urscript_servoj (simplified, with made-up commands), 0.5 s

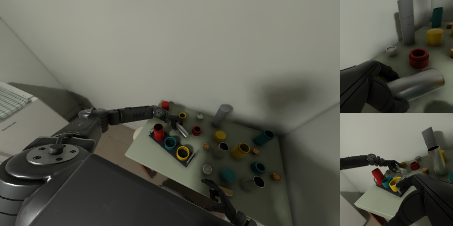R joints -50 14 4 123 95 -55 -21, 198 -88 102, -17 92 -34, 98 18 0, 81, tips 13 -11 103, 20 89 104, 5 90 105, -8 34 55, -18 33 50. L joints 43 44 -74 81 91 -28 -3, 506 134 31, -21 -42 -88, -89 46 0, 37, tips 13 -14 104, 20 -64 106, 5 -62 105, -8 -34 49, -18 -34 44. Torso joints 874. Base. Head 23 52. Camera 121 30 678, 57 24 -78, 39 -92 0
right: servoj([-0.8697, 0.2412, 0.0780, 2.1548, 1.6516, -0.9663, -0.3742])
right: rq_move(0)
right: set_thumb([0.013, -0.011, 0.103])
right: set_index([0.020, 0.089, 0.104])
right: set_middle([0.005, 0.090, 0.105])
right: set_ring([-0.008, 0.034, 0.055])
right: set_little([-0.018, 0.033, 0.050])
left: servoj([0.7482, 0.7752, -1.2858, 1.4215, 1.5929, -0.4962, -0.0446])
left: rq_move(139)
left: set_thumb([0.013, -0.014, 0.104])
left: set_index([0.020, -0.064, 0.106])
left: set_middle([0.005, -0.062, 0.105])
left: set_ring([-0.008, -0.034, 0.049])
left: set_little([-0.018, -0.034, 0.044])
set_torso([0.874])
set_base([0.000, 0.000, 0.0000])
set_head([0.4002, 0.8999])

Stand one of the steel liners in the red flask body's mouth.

right: servoj([-0.8706, 0.2417, 0.0785, 2.1573, 1.6510, -0.9661, -0.3724])
right: set_thumb([0.013, -0.010, 0.103])
left: servoj([0.9177, 0.9181, -1.2985, 1.6937, 1.4675, -0.6255, 0.2561])
left: rq_move(188)
left: set_thumb([0.015, -0.038, 0.098])
left: set_index([0.018, -0.051, 0.103])
left: set_middle([0.004, -0.052, 0.102])
left: set_ring([-0.008, -0.035, 0.048])
left: set_little([-0.018, -0.035, 0.043])
set_base([0.000, 0.000, -0.0002])
